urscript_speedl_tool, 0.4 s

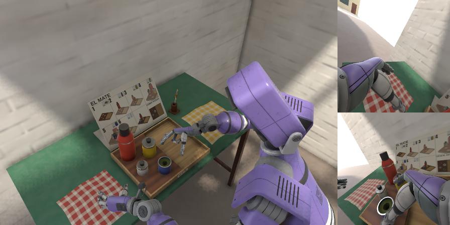R 17 1002 816, -48 61 -63, -81 -2 59, 96, tips 15 -12 123, 24 106 124, 6 106 125, -10 40 67. L -229 981 574, -31 50 81, 93 -1 36, 95, tips 15 8 124, 21 -102 126, 4 -102 126, -12 -102 122. Base. Camera 1154, 0 68 73, 100 0 0

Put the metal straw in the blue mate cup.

speedl(in_tool([-0.051, 0.095, -0.076, -0.11, 0.20, 0.02]), a=5) # right
rq_move(82) # right
set_thumb([0.000, 0.043, 0.002]) # right
set_index([0.000, -0.048, 0.002]) # right
set_middle([0.000, -0.045, 0.000]) # right
set_ring([0.000, 0.000, 0.000]) # right
speedl(in_tool([0.000, 0.000, 0.000, 0.00, 0.00, 0.00]), a=5) # left
rq_move(2) # left
set_thumb([0.000, 0.000, 0.000]) # left
set_index([0.000, 0.000, 0.000]) # left
set_middle([0.000, 0.000, 0.000]) # left
set_ring([0.000, 0.000, 0.000]) # left
set_base([0.000, 0.000, 0.000])
